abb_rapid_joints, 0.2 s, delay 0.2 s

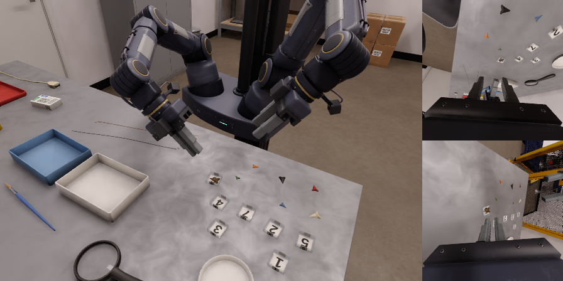R joints -25 69 21 43 7 70 12, 518 243 87, -25 65 -72, -25 67 70, 9. L joints 42 3 10 97 22 69 -96, 415 351 154, 36 -50 -78, 81 59 -1, 40. Torso joints 422. Camera 872 603 501, -60 -52 -61, -67 75 2
T_ROB_R: MoveAbsJ [-24.9,69.0,20.9,43.3,7.3,69.6,12.1], vmax, fine, tool0;
T_ROB_R: g_MoveTo 8.7;
T_ROB_L: MoveAbsJ [42.2,2.7,10.1,97.3,22.5,69.4,-95.9], vmax, fine, tool0;
T_ROB_L: g_MoveTo 39.9;
Set_torso [422.2];

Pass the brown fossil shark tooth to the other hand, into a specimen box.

T_ROB_R: MoveAbsJ [-24.6,67.2,20.9,41.2,7.4,73.6,12.9], vmax, fine, tool0;
T_ROB_R: g_MoveTo 9.4;
T_ROB_L: MoveAbsJ [42.2,2.7,10.1,97.2,22.5,69.4,-95.9], vmax, fine, tool0;
